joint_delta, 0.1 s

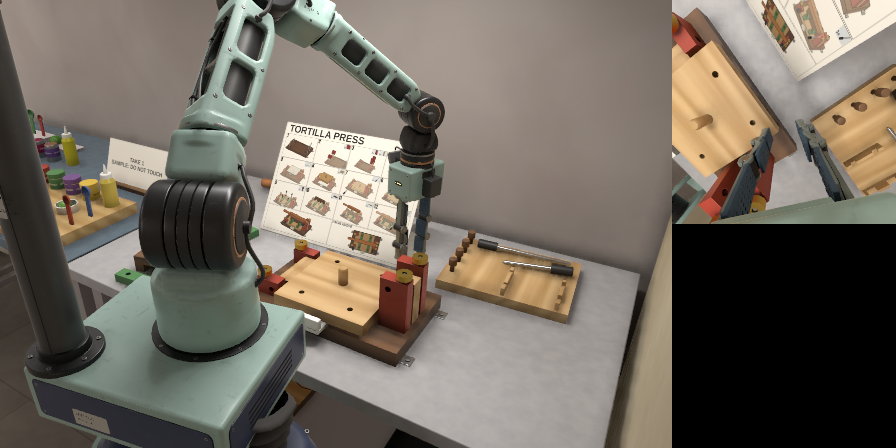R joints -15 46 -47 103 42 51 68, 498 -164 961, 0 0 -100, 87 -49 0, 43. Torso joints 432. Base. Camera -450 -352 1500, 84 31 -45, 35 -94 0

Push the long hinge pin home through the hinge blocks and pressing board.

R501499500501500500499500 B495467518
